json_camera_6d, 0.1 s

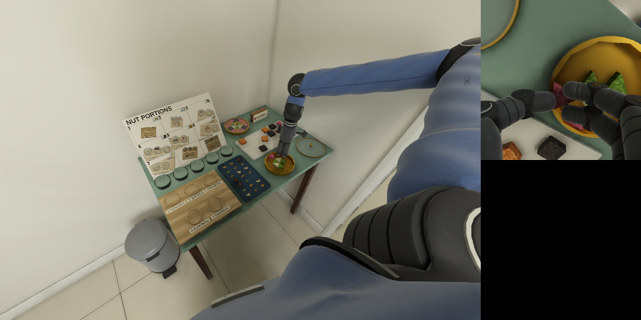R 225 -42 980, 0 67 74, -40 67 -62, 6, tips 0 -17 159, 15 12 161, -15 12 161. Base. Camera 1537, 0 -67 -74
{"arm": {"position": [0.225, -0.042, 0.980], "rotation": [0.914, 0.300, -0.272, -0.405, 0.675, -0.617], "gripper": 0.006, "thumb": [0.000, -0.017, 0.159], "index": [0.015, 0.012, 0.161], "middle": [-0.015, 0.012, 0.161]}, "base": [0.000, 0.000, 0.000]}

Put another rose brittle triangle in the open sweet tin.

{"arm": {"position": [0.225, -0.041, 0.979], "rotation": [0.913, 0.300, -0.275, -0.407, 0.672, -0.619], "gripper": 0.000, "thumb": [0.000, -0.013, 0.157], "index": [0.015, 0.008, 0.159], "middle": [-0.015, 0.010, 0.160]}, "base": [0.000, 0.000, 0.000]}
